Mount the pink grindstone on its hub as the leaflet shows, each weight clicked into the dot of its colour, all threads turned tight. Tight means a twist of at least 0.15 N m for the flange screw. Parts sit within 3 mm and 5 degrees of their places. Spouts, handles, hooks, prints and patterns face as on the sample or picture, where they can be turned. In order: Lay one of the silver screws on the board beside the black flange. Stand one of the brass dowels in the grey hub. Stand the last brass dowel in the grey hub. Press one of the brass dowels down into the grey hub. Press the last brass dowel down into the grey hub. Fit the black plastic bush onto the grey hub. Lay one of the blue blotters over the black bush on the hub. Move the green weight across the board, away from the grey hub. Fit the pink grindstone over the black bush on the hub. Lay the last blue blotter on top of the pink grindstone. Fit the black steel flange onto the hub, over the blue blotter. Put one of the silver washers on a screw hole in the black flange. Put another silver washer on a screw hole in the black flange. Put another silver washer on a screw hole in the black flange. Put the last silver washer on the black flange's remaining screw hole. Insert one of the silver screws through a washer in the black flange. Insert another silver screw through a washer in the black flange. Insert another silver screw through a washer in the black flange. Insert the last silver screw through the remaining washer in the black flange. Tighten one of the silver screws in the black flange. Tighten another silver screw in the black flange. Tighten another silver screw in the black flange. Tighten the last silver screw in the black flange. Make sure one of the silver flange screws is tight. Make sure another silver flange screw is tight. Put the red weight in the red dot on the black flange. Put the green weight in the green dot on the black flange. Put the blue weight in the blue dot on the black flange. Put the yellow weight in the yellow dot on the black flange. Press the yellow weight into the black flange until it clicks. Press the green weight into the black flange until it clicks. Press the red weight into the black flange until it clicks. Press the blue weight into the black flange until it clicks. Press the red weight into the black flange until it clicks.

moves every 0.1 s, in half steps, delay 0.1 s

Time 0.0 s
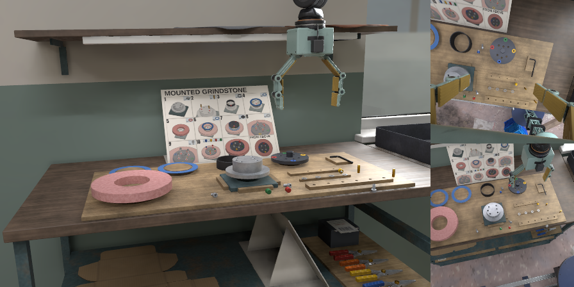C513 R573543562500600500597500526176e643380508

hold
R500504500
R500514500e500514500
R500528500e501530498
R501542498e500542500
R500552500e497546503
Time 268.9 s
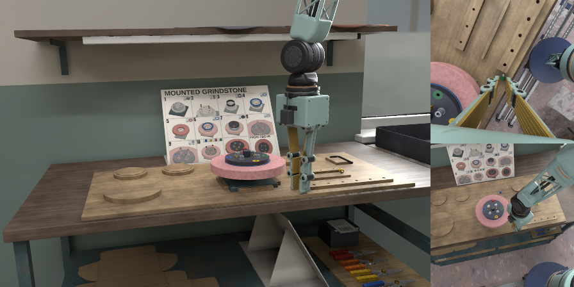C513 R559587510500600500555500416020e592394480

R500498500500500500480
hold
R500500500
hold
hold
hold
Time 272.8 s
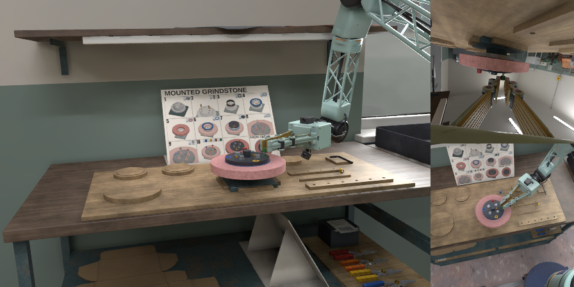C513 R541566538428500431569500428013e612455560

R500508500
R500504500
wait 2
R500502500500500500510
R500502500500500500507
hold
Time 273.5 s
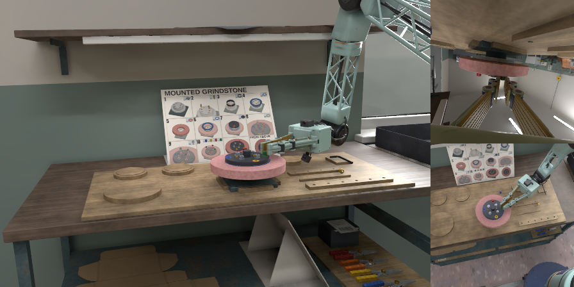C513 R541569538428500431569500428013e612457561

hold
hold
hold
R500496500
R500488500
R502474490503498497500
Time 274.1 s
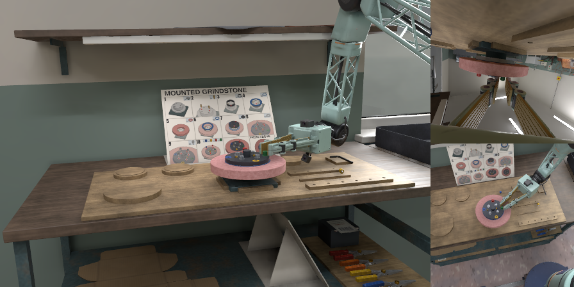C513 R541569538428500431569500428020e612457561

R507454472506492491500
R512450449515484484500
R519462430526474478500
R522474418534466473500
R520488426543460472500
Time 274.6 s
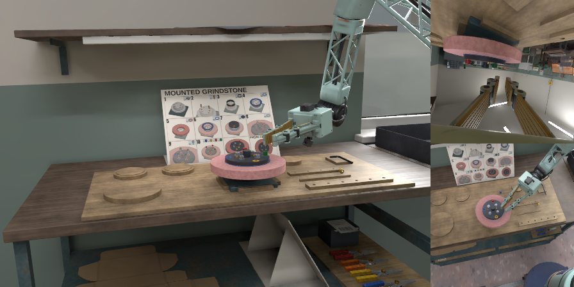C513 R543559528436514425576500435020e612438548

R518498438552456471500
R516502455558454473500
R510502474565452476500
R504502500571452478500
R498502533576452483500
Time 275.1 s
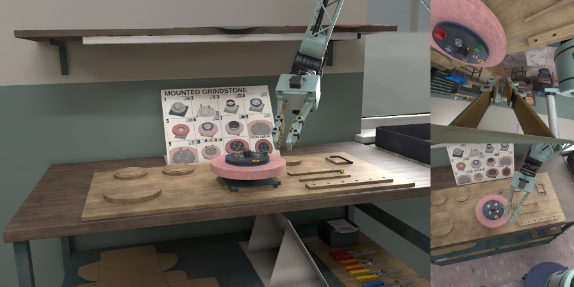C513 R548558513473562426595504468020e603409516

R489500567581454487500
R478500605578460492500
R470498636577464496500
R463504670571470500500
R457506679565476504500
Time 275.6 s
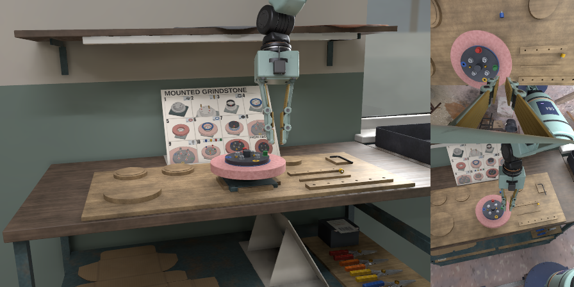C513 R544559534500597477600502509020e599394488

R463522660552482505500
R472540616536488506500
R484562569524494505500
R495574528
R499570508510500502500
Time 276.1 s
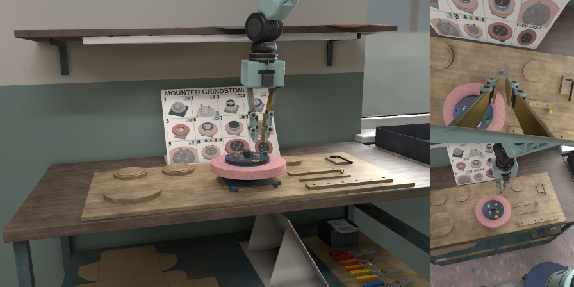C513 R536567568497599511597500524020e593400495

R500558500
R501536498
R502518501
R502506501
R500502500
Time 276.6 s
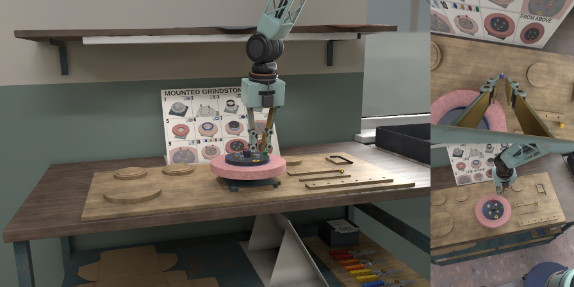C513 R536579569496599515597500524020e588405499

hold
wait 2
R500502500
R497506501
R496516500
R495524502
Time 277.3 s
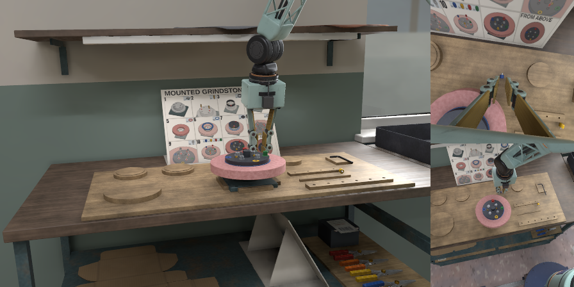C513 R536580569496599515597500524020e588405500

R497530501
R500528500
R500520500
R500508500
R500502500
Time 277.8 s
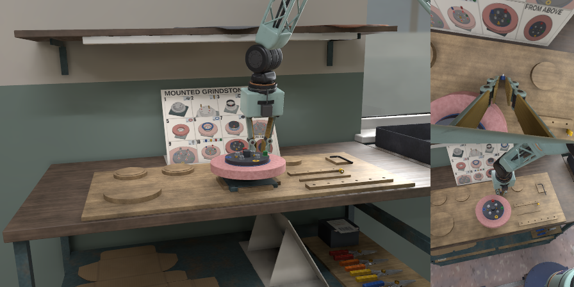C513 R535587570496599515597500524020e585409503

hold
hold
R500500500500500500480
hold
hold
hold
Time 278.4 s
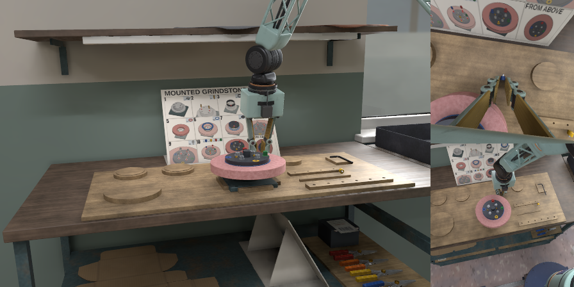C513 R535587570496599515597500524014e584409503

hold
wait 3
R500494500
R498484499
R497460497500496496500
R495438491499486491500
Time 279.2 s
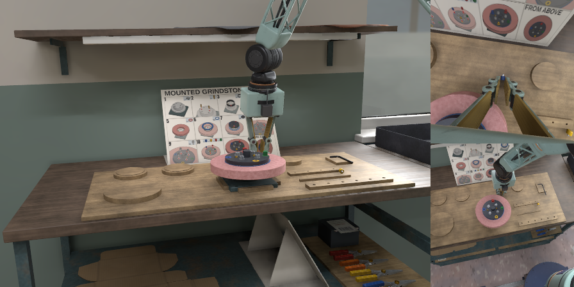C513 R535586570496599515597500524013e585408502

R489418479498472482500
R479408470500458474500
R474412462501446464500
R471426459502438458500
R471452454502436451500
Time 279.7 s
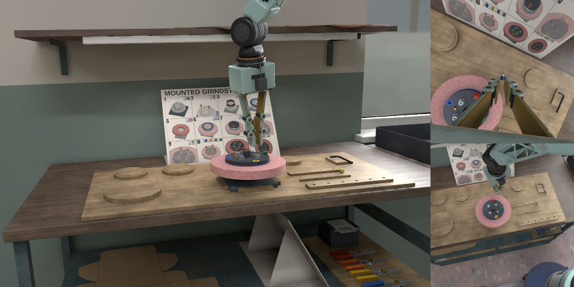C513 R531564564508598517584484552013e586401489

R471474454501436449500
R470492456502436447500
R470498456502436447500
R471500454502438445500
R471502454506440442500
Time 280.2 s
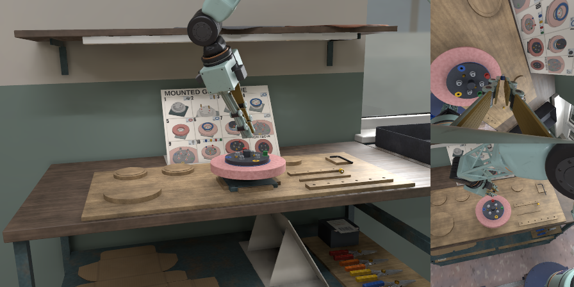C513 R524557552536588532527458587013e568405477

R469502453506442440500
R468502455508444436500
R470502456507446434500
R470502456509448433500
R471502454510450431500
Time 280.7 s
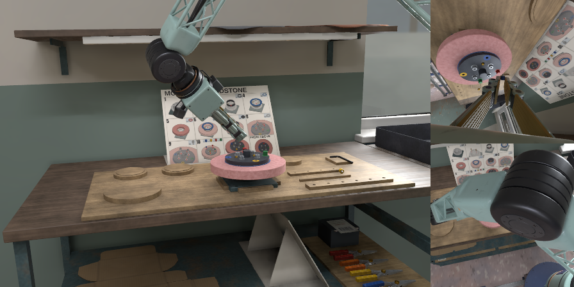C513 R517557541552564557463457582013e545418462

R469504453512452432500
R471514459514458437500
R477526465513466445500
R484534476509476461500
R490534487507486477500
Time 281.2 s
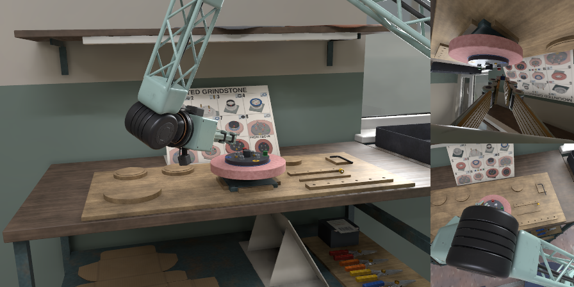C513 R509558529548526584416488552013e525436447

R498524495
R499516497499500497500
hold
hold
hold
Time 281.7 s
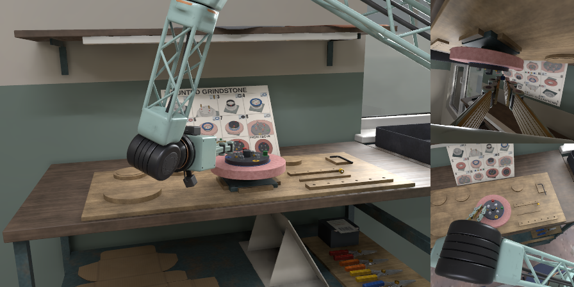C513 R507565527544515588411500545013e519444444

hold
hold
R500504500
R500506500
R500512500
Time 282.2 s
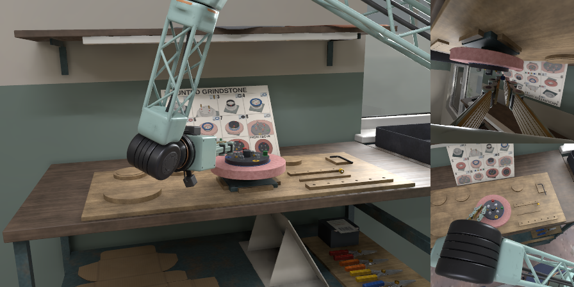C513 R508565527544516588411500545013e519444445

R500516500
R500514500
R500508500
hold
hold
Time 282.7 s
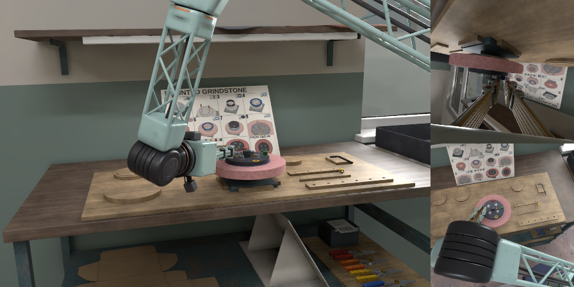C513 R508568527544515588411500545013e517447445

R500500500500498500510
R500500500500498500507
hold
hold
hold
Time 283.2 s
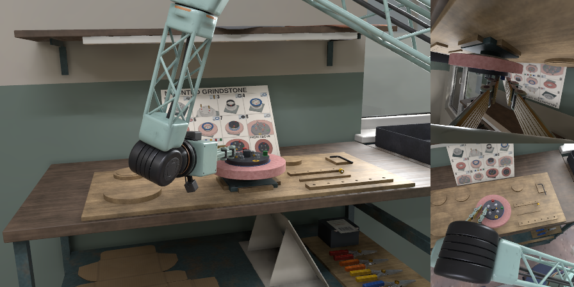C513 R508568527543515589410500544020e517446445

R500494500
R502484501498502499500
R510466502493504497500
R521452506483506493500
R548452510466510489500
R571464517450516485500
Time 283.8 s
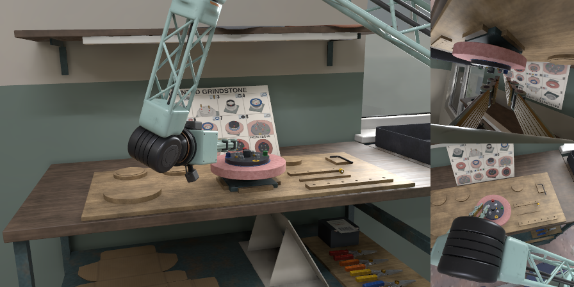C513 R510561527546519587411505546020e522439445

R590480523438516484500
R596496525430514487500
R598500524429512496500
R594502522430508503500
R593500520434504508500
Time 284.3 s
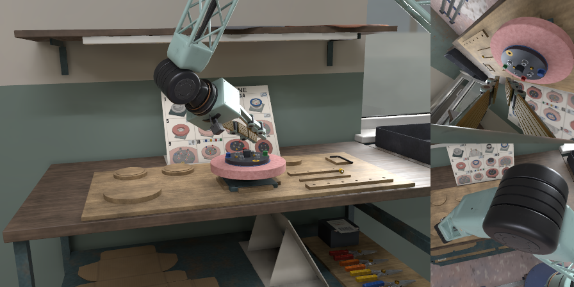C513 R533557533559554560419541542020e548415460

R586500521441502513500
R583500520447500515500
R578500520456498519500
R576500519461496521500
R575500517465494523500
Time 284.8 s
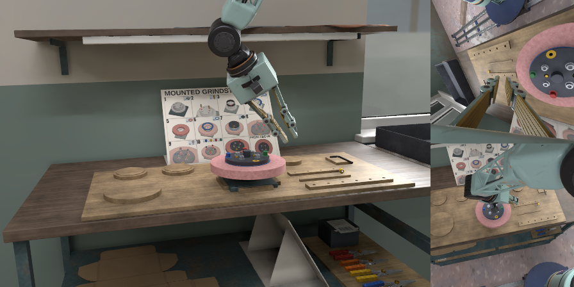C513 R556557538551582525414548517020e577399474

R571506517471494525500
R571510515476494527500
R571516517479492526500
R573526518485492526500
R573538518489492528500
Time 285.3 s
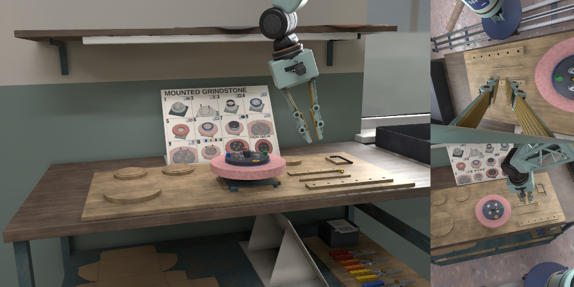C513 R575559543529596504404529500020e602390481

R573546516492490527500
R574558519497490525500
R570570519501492524500
R552564514504494517500
R534550507505496509500
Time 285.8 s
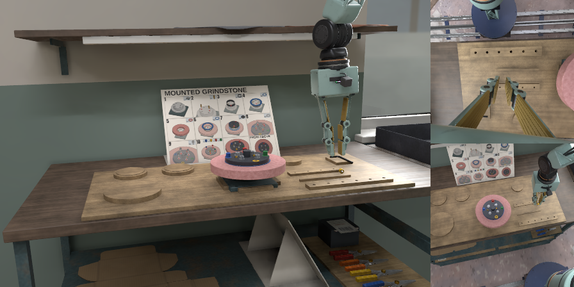C513 R593572548506600498401506492020e619390493

R513530501
R503516499
hold
R500502500
R500500500500500500500
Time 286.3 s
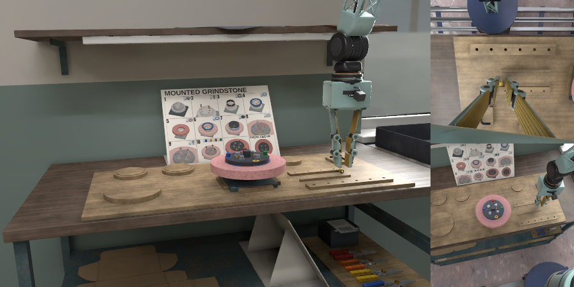C513 R599582549500600500401500490020e621393499

hold
hold
R498502499
R498506499
R500512500500502500500
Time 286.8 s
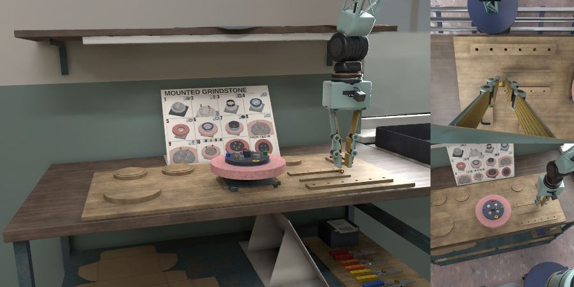C513 R599582549500600500401500490020e621393499

R500516500500504500500
R498520499
R498520499
R500514500
R500506500
